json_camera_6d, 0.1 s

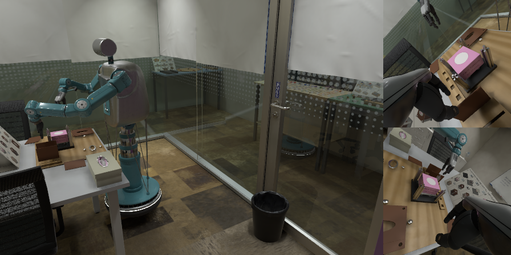R -993 -132 2100, 1 94 33, -27 32 -91, 17, tips 15 24 124, 15 69 125, 6 44 74. L -947 54 1735, 7 97 24, 49 18 -86, 17, tips 15 -24 125, 16 -69 126, 6 -44 74. Base. Camera 1517, -2 -94 -34
{"right": {"position": [-0.993, -0.132, 2.100], "rotation": [0.962, 0.079, -0.260, -0.271, 0.325, -0.906], "gripper": 0.017, "thumb": [0.015, 0.024, 0.124], "index": [0.015, 0.069, 0.125], "middle": [0.006, 0.044, 0.074]}, "left": {"position": [-0.947, 0.054, 1.735], "rotation": [0.870, -0.180, 0.459, 0.488, 0.175, -0.855], "gripper": 0.017, "thumb": [0.015, -0.024, 0.125], "index": [0.016, -0.069, 0.126], "middle": [0.006, -0.044, 0.074]}, "base": [0.000, 0.000, 0.000]}

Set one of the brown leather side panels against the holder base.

{"right": {"position": [-0.993, -0.132, 2.100], "rotation": [0.963, 0.078, -0.260, -0.271, 0.325, -0.906], "gripper": 0.017, "thumb": [0.015, 0.023, 0.124], "index": [0.015, 0.069, 0.125], "middle": [0.006, 0.044, 0.075]}, "left": {"position": [-0.947, 0.072, 1.733], "rotation": [0.872, -0.177, 0.456, 0.482, 0.153, -0.862], "gripper": 0.017, "thumb": [0.015, -0.024, 0.125], "index": [0.015, -0.069, 0.126], "middle": [0.006, -0.044, 0.074]}, "base": [0.000, 0.000, 0.000]}
